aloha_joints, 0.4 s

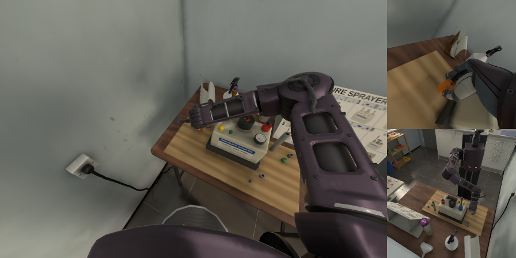R joints 95 11 -121 101 49 -71 114, 510 25 103, 1 0 -100, 99 -14 1, 21, tips 13 21 105, 20 54 105, 6 54 106, -8 34 53, -18 33 48. Torso joints 641. Base. Camera 125 8 603, 59 7 -80, 12 -99 0
[1.651, 0.198, -2.106, 1.769, 0.852, -1.232, 1.993, 0.26, 0.013, 0.021, 0.105, 0.020, 0.054, 0.105, 0.006, 0.054, 0.106, -0.008, 0.034, 0.053, -0.018, 0.033, 0.048, 0.641, 0.000, 0.000, 0.000]

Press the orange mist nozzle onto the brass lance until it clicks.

[1.902, 0.225, -2.054, 1.853, 1.103, -1.244, 1.907, 0.07, 0.014, 0.031, 0.102, 0.019, 0.049, 0.104, 0.005, 0.049, 0.104, -0.008, 0.034, 0.051, -0.017, 0.033, 0.046, 0.644, 0.000, 0.000, 0.000]
